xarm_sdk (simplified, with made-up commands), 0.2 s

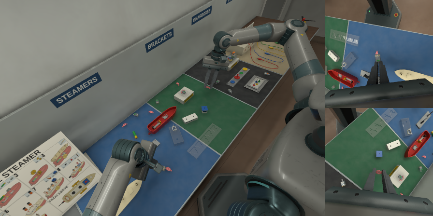R 529 -252 128, 0 28 -96, 81 56 16, 23. L 421 275 109, -1 -28 -96, -40 88 -25, 5. Base. Camera 173 387 786, 51 -40 -76, -70 -70 -11
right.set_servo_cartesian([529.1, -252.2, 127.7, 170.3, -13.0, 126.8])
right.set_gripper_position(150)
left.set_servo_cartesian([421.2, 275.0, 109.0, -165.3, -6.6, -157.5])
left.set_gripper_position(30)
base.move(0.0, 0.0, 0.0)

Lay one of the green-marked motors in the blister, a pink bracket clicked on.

right.set_servo_cartesian([505.9, -164.7, 146.3, 169.1, -25.8, 114.6])
right.set_gripper_position(84)
left.set_servo_cartesian([444.2, 188.2, 113.4, -161.3, -21.7, -132.8])
left.set_gripper_position(2)
base.move(-0.2, -0.2, 0.0)
